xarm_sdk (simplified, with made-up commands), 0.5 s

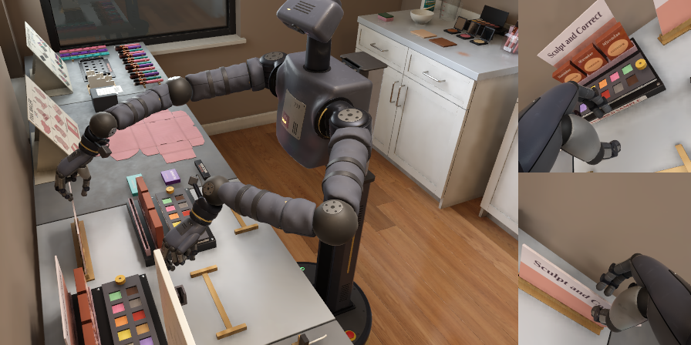R 759 -98 201, 4 0 -100, 100 4 4, 22, tips 15 28 125, 23 66 125, 6 65 125, -10 40 66, -21 39 60. L 548 225 146, 0 0 -100, -99 -13 0, 43, tips 15 -18 125, 24 -76 125, 7 -75 125, -10 -40 66, -22 -39 60. Base. Camera 729 1103 1019, -34 -75 -56, -91 41 1
right.set_servo_cartesian([759.1, -97.6, 201.4, 177.9, 0.0, 92.1])
right.set_gripper_position(198)
right.move_thumb(15.0, 27.9, 124.6)
right.move_index(23.4, 65.6, 125.3)
right.move_middle(6.1, 65.0, 125.4)
right.move_ring(-9.8, 40.4, 66.1)
right.move_little(-20.7, 39.3, 59.7)
left.set_servo_cartesian([547.6, 225.0, 146.5, -179.9, -0.1, -82.5])
left.set_gripper_position(378)
left.move_thumb(14.8, -17.7, 124.7)
left.move_index(23.9, -75.7, 125.2)
left.move_middle(6.5, -75.3, 125.0)
left.move_ring(-9.7, -40.0, 66.2)
left.move_little(-21.6, -38.9, 59.6)
base.move(0.0, 0.0, 0.0)

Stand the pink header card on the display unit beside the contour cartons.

right.set_servo_cartesian([773.6, -83.6, 192.7, 177.3, -0.1, 89.8])
right.set_gripper_position(199)
right.move_thumb(15.1, 27.9, 124.6)
right.move_index(23.4, 64.9, 125.3)
right.move_middle(6.1, 64.3, 124.9)
right.move_ring(-9.9, 40.4, 66.0)
right.move_little(-20.4, 39.3, 59.8)
left.set_servo_cartesian([541.8, 325.1, 117.2, -180.1, -0.2, -80.5])
left.move_thumb(14.9, -17.6, 123.9)
left.move_index(23.8, -75.0, 125.2)
left.move_middle(6.5, -75.2, 125.0)
left.move_ring(-9.7, -40.3, 65.6)
left.move_little(-21.5, -38.9, 59.6)
